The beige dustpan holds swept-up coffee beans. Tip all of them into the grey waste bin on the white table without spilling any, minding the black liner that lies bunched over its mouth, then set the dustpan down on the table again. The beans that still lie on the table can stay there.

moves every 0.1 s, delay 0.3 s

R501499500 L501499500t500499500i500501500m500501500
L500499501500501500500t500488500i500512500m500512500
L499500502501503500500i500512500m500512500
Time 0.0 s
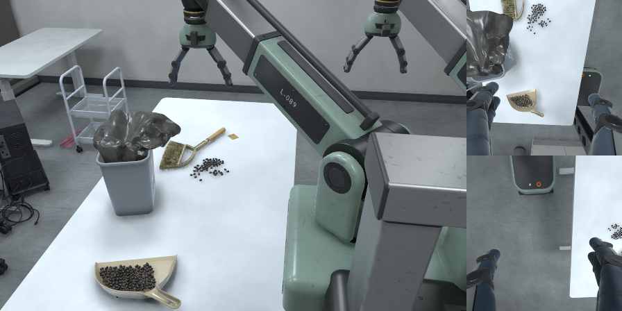C533 R594594510500600500401500517126t500425646i512574647m488574647e601543488 L475594492500600500599500483126t500575645i512426647m488426647e490543474

L496502504501507500500t500490500i500511500m500511500
L493504507502512501500t500493500i500511500m500511500
L490505510503516501500t500494500i500511500m500511500
L488506511504519501500t500494500i500511500m500511500
L487507512504521501500t500494500i500511500m500511500
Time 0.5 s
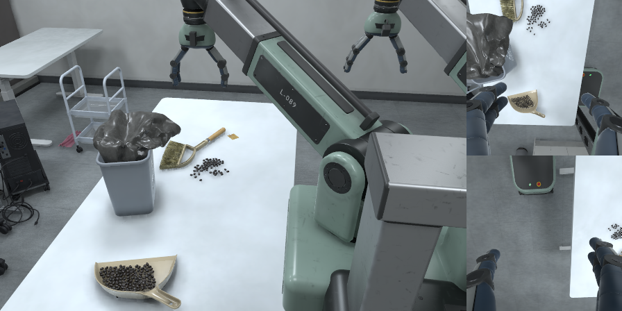C533 R594594510500600500401500517126t500425646i512574647m488574647e601542488 L474595493500600501598500478106t500562646i512440647m488440647e489544475

L486507512504522502500t500493500i500511500m500511500
L486507513504522502500t500492500i500511500m500511500
L486507513504522503500t500491500i500512500m500512500
L486508513504522503500t500491500i500512500m500512500
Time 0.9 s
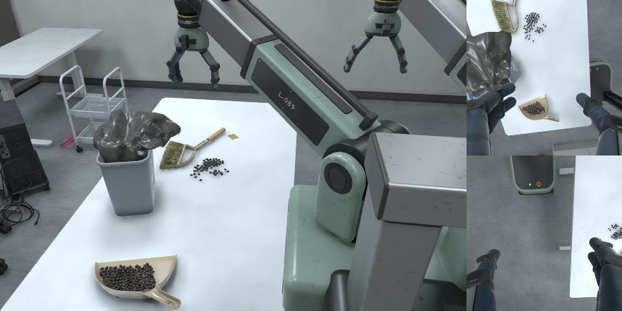C533 R594594510500600500401500517126t500425646i512574647m488574647e601542488 L470597497500600506590503456084t500555646i512454647m488454647e485546476

L486508513504522503500t500491500i500512500m500512500
L486508513504522503500t500491500i500506500m500506500
L485508513504522504500t500489499i500506499m500506499
L485508512504522504500t500488499
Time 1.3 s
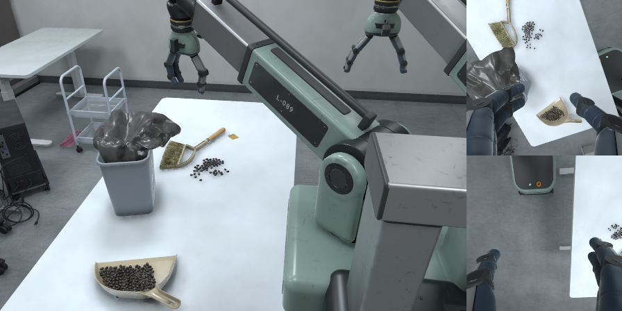C533 R594594510500600500401500517126t500425646i512574647m488574647e601542488 L464600502499599510574508433060t500544646i512467647m488467647e480549478

L485508511504522504500t500499500
L485508511504521504500t500491498i500509498m500509498
L485508512504521505500t500495500i500501500m500501500
L484509512504521506500
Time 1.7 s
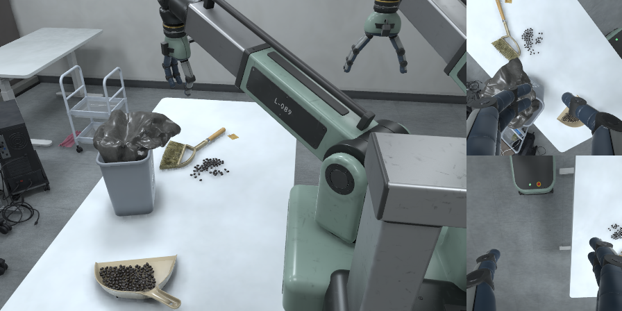C533 R594594510500600500401500517126t500425646i512574647m488574647e601542488 L459604507498599515553514416040t500531645i512474646m488474646e475552480

L484509512504522506500t500494499i500502500m500502500
L484509511504522506500t500499501i500498501m500498501
L485508511504521506500
L485509510503521506500t500502501
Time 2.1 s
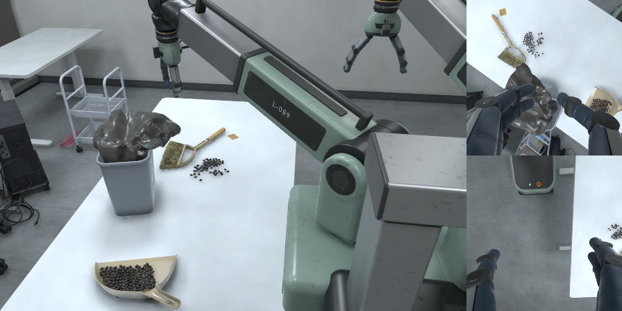C533 R594594510500600500401500517126t500425646i512574647m488574647e601542488 L453607511498598521529520406032t500526645i512477646m488477646e471555481

L484509510503521507500
L484509511504521507500
L484509511504521507500
L483509510504521508500
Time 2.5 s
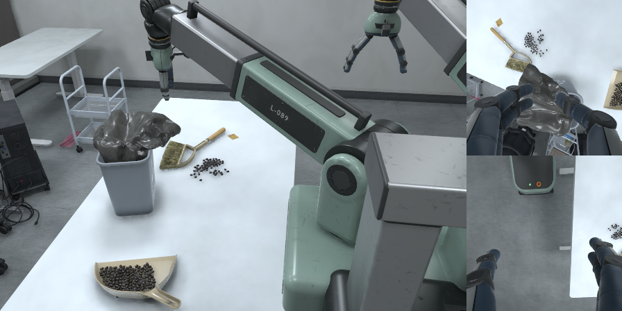C533 R594594510500600500401500517126t500425646i512574647m488574647e601542488 L447611515497597525501525403033t500526646i512476647m488476647e466558482

L483509509503521508500
L483509509503521509500
L483510510503520509500
L483510509503520509500
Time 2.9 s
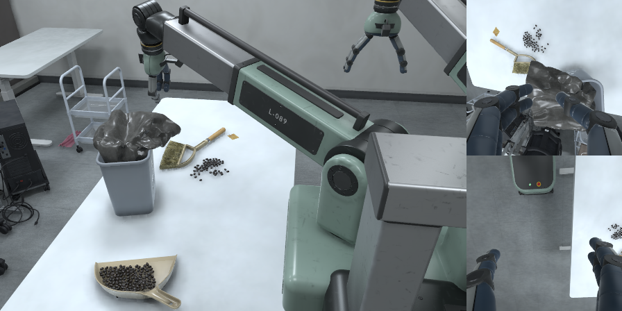C533 R594594510500600500401500517126t500425646i512574647m488574647e601542488 L441614519496595531474529408033t500526646i512475647m488475647e461562483

L483510509503520510500
L483509508503520510500
L483510508503520510500
L482510508503520510500
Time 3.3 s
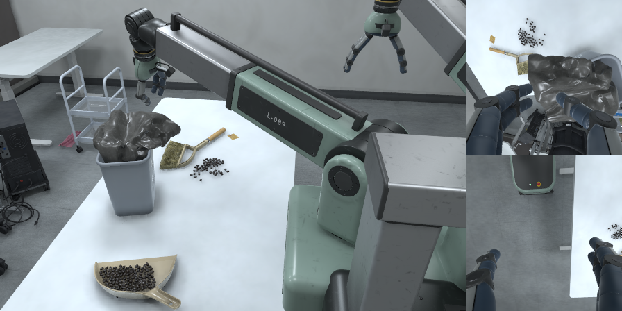C533 R594594510500600500401500517126t500425646i512574647m488574647e601542488 L435618523494593535449528419033t500526646i512475647m488475647e456566484

L482510507503519511500
L482510507502519511500
L482510507502519512500
L481510507502519512500
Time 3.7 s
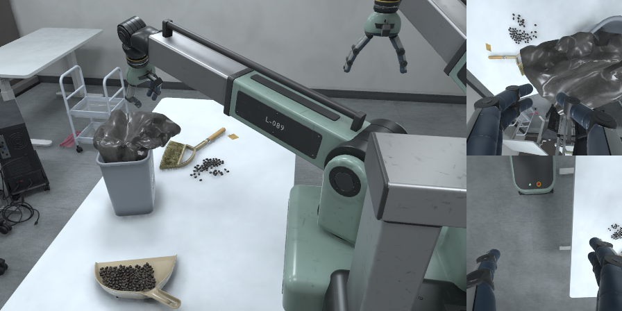C533 R594594510500600500401500517126t500425646i512574647m488574647e601542488 L428622526493591541427523435033t500526646i512475647m488475647e451571485

L481510506502519512500
L481511506502519512500
L482512505501519513500
L482511505501518513500
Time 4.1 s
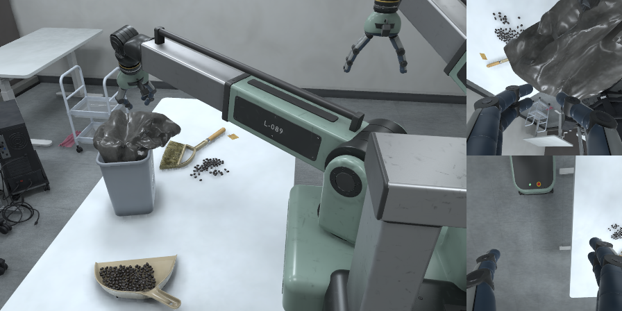C533 R594594510500600500401500517126t500425646i512574647m488574647e601542488 L421626529490589545412513455033t500526646i512475647m488475647e446575485

L484509504501516512500
L487507503501512509500
L491504502501509507500
L496502501
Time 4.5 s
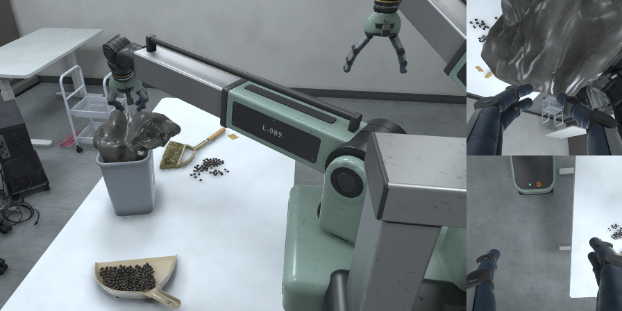C533 R594594510500600500401500517126t500425646i512574647m488574647e601542488 L414631531488586549403500476033t500526646i512475647m488475647e441580485

hold
hold
hold
hold
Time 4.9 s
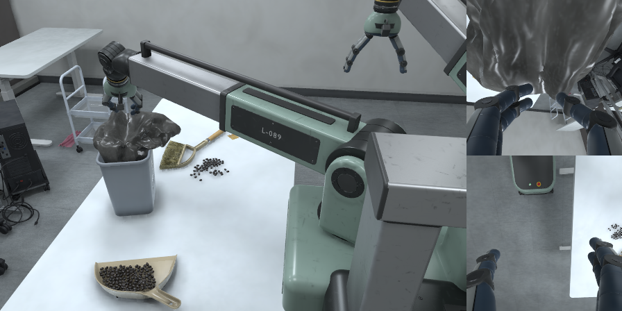C533 R594594510500600500401500517126t500425646i512574647m488574647e601542488 L411632531486585551401492486033t500526646i512475647m488475647e439582485

hold
L501497500
L502497500
hold
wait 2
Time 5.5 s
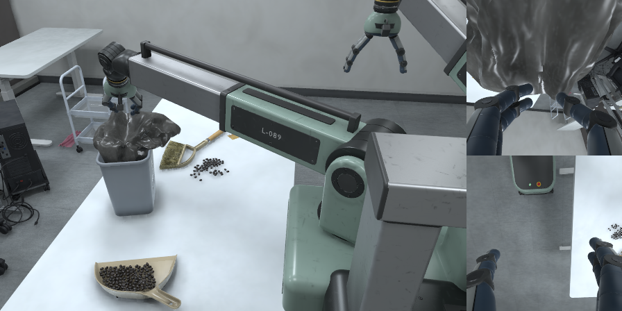C533 R594594510500600500401500517126t500425646i512574647m488574647e601542488 L411632531486585551401492486033t500526646i512475647m488475647e439582485

L501502500
L501507499
L501516498
L501524496
L501533495
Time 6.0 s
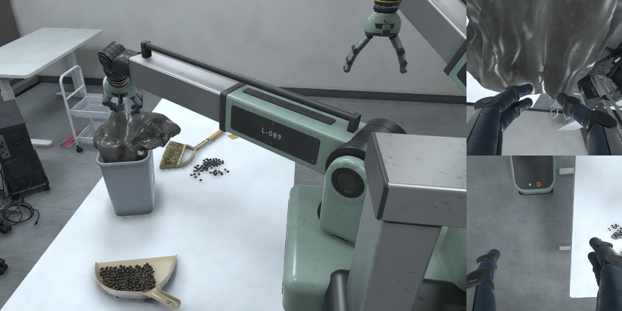C533 R594594510500600500401500517126t500425646i512574647m488574647e601542488 L411633531486585551401492486033t500526646i512475647m488475647e439583485

L501538494
L500541494
L500541493
L499540492
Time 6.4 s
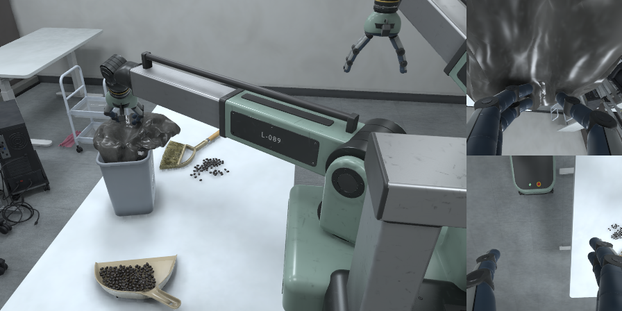C533 R594594510500600500401500517126t500425646i512574647m488574647e601542488 L411644530486585551401492486033t500526646i512475647m488475647e439592483

L499540492
L499539492m500499500
L499539492
L499539492
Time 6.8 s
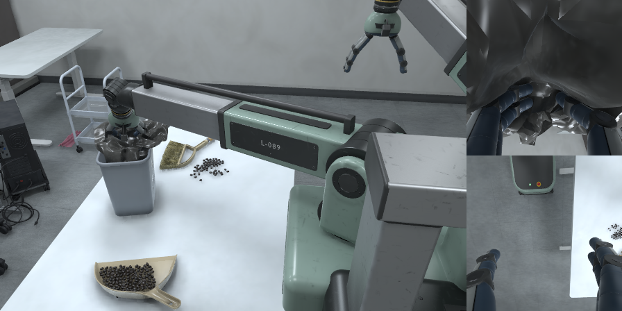C533 R594594510500600500401500517126t500425646i512574647m488574647e601542488 L411659527486585551401492487033t500526646i512475647m488476647e439605481

L499538492i500499500
L499536492
L499533493t500501500
L499525494
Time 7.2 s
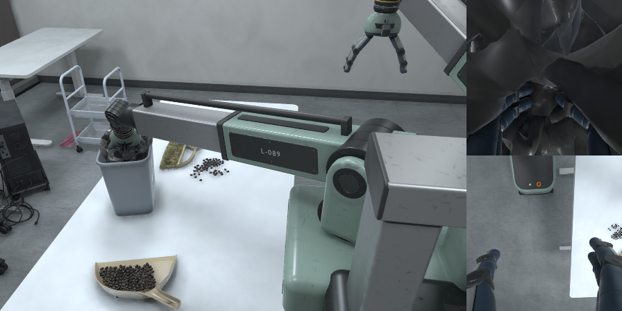C533 R594594510500600500401500517126t500425646i512574647m488574647e601542488 L410673525486585551401492486033t500526646i512475647m488475647e438617479

L500515496t500501499
L501498497
L502481498
L504463499
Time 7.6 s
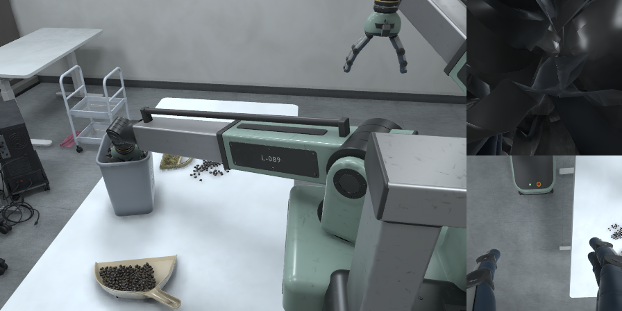C533 R594594510500600500401500517126t500425646i512574647m488574647e601542488 L410683523486585551401492486034t500526646i512475647m488475647e438625477

L505451500t500500501
L506443500
L506441499
L506439495
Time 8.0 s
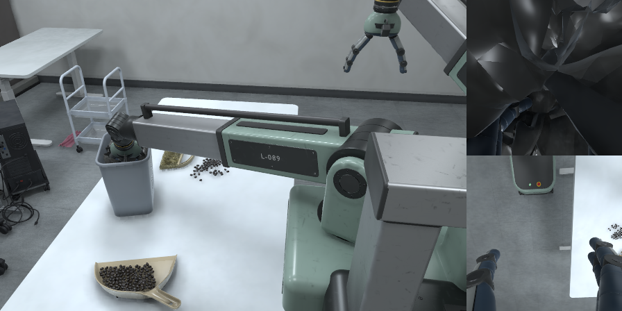C533 R594594510500600500401500517126t500425646i512574647m488574647e601542488 L410673522486585551401492486035t500527645i512475647m488475647e439617476

L506439493
L506443490
L505450490
L504462492
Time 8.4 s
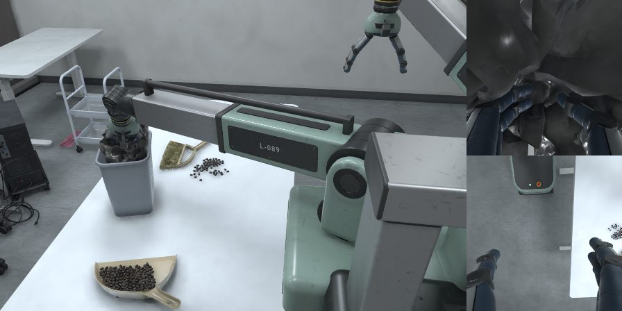C533 R594594510500600500401500517126t500425646i512574647m488574647e601542488 L412652521486585551401492486035t500527646i512475647m488475647e441599475

L503474495
L502485497
hold
hold
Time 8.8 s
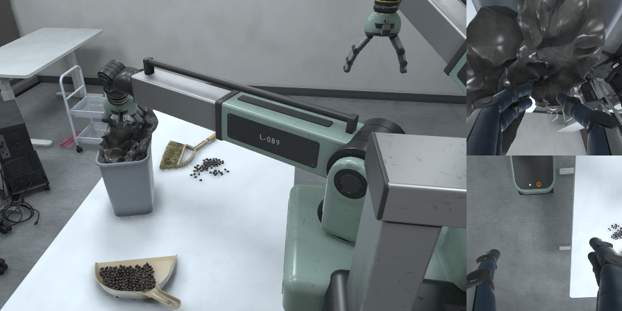C533 R594594510500600500401500517126t500425646i512574647m488574647e601542488 L413638518486585551401492486035t500527646i512475647m488475647e442587472

hold
hold
hold
hold
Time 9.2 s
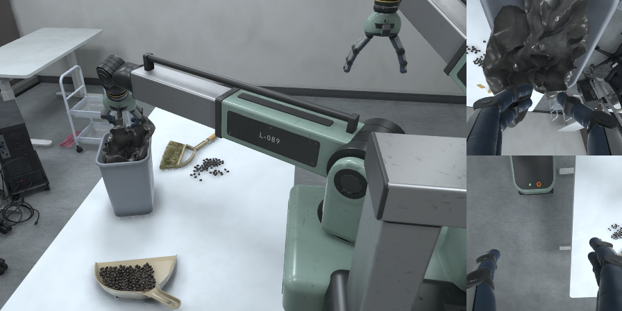C533 R594594510500600500401500517126t500425646i512574647m488574647e601542488 L413637517486585551401492486035t500527646i512475647m488475647e442586472

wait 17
L503499497498499500500
L506500493496498499500
L511501485493496497500
L515503478490494496500
L519505470486492495500
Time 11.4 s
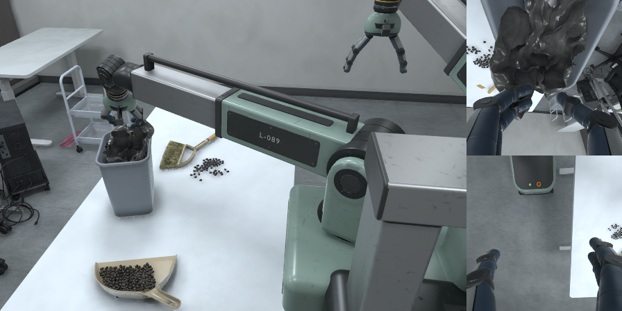C533 R594594510500600500401500517126t500425646i512574647m488574647e601542488 L414637516486586549401492486035t500527646i512475647m488475647e443585472

L522507465484490495500
L523508461482489495500
L523508459482488495500
L523508458481487496500
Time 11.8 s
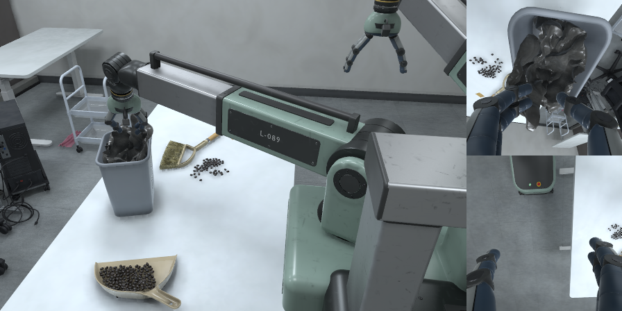C533 R594594510500600500401500517126t500425646i512574647m488574647e601542488 L420639507487593535403495478035t500527646i512475647m488475647e448584471

L523507458481487497500
L522507457481487499500
L521506457482486500500
L520505456482486501500
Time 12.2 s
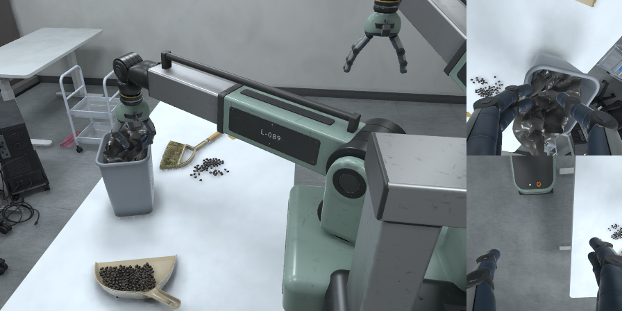C533 R594594510500600500401500517126t500425646i512574647m488574647e601542488 L427642491488599512407493464035t500527646i512475647m488475647e455584469

L520504457482486501500
L520503458482486502500
L519503458482487503500
L518502459482487505500
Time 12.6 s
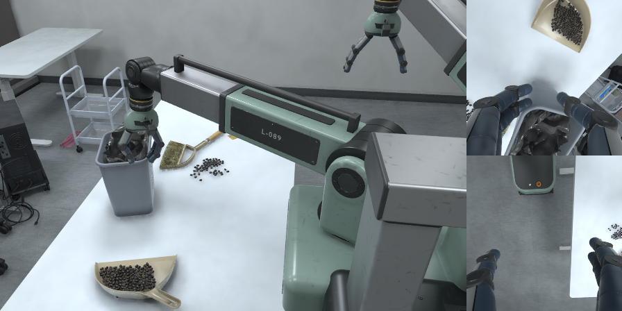C533 R594594510500600500401500517126t500425646i512574647m488574647e601542488 L434645475487598489414483452035t500527646i512475647m488475647e462586466

L518501459482487506500
L518501460483487507500
L517501460483487508500
L517500461484487509500
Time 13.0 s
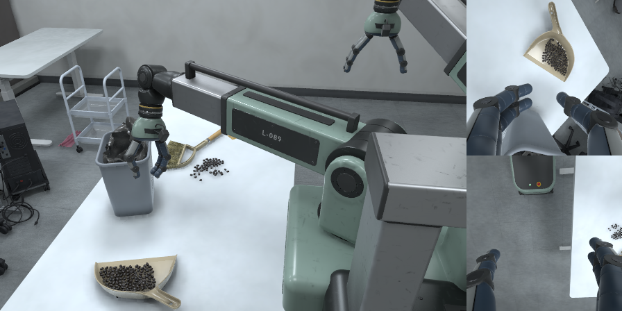C533 R594594510500600500401500517126t500425646i512574647m488574647e601542488 L440646460485593466424467444035t500527646i512475647m488475647e469589465

L516500463484487510500
L516499464484488510500
L516499465484489511500
L516499467484489512500
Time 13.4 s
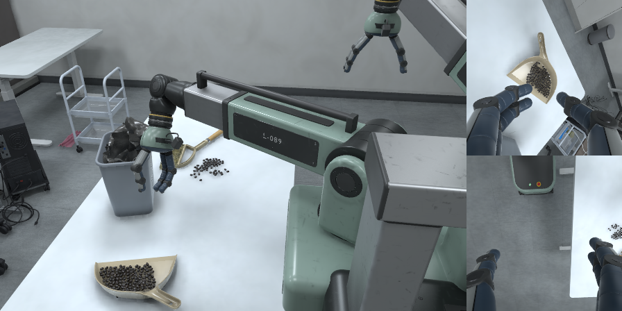C533 R594594510500600500401500517126t500425646i512574647m488574647e601542488 L446646445483583446438448441035t500527646i512475647m488475647e475595462

L516499469485489513500
L515500470485490514500
L515500471486491514500
L515500473486492515500
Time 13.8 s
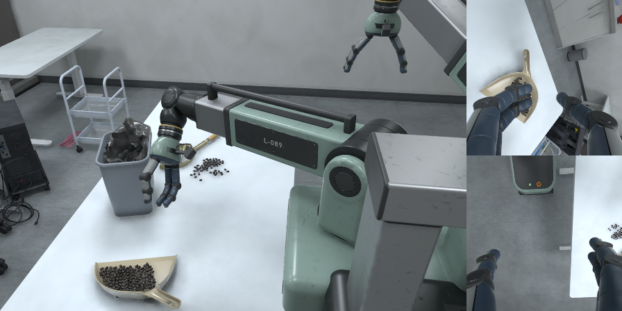C533 R594594510500600500401500517126t500425646i512574647m488574647e601542488 L451646433480568429455430445035t500527646i512475647m488475647e482602459

L515501475486492515500
L514502478487493515500
L512503481489494513500
L509502486492496510500
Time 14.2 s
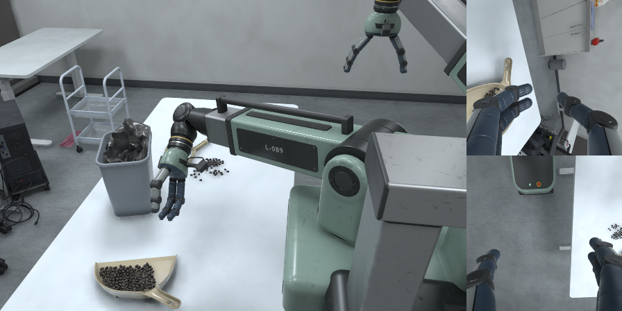C533 R594594510500600500401500517126t500425646i512574647m488574647e601542488 L456646422478551417475415454035t500527646i512475647m488475647e488610456

L506501491495497506500
L504500496
L502500499499499501500
hold
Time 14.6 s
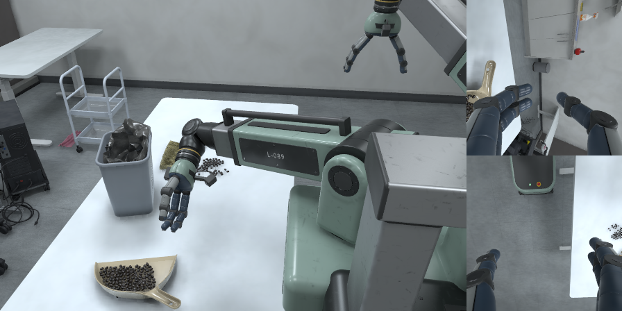C533 R594594510500600500401500517126t500425646i512574647m488574647e601542488 L459647416477539411489408463035t500527646i512475647m488475647e491616454

L501499500
hold
R501500500 L501499500
R501503500e500504500 L501502500e500503500
